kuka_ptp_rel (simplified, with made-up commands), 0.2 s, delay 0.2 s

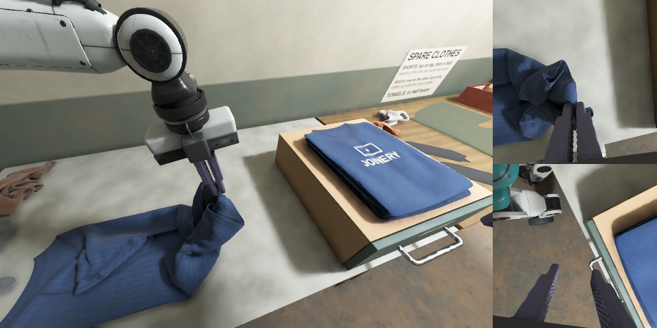R joints 168 80 -122 132 -49 115 -15, 232 -329 1087, 0 0 -100, 95 -31 0, 49. L joints 122 31 -103 112 117 -76 93, 381 63 1006, 4 -13 -99, 28 -95 14, 6. Torso joints 316. Base. Head 0 43. Camera 153 0 1291, 73 0 -68, 0 -100 0

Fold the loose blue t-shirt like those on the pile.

L: PTP_REL {A1 -2.13, A2 -3.41, A3 -0.78, A4 -1.75, A5 -1.92, A6 2.00, A7 1.41}
L: GRIP(7.2)
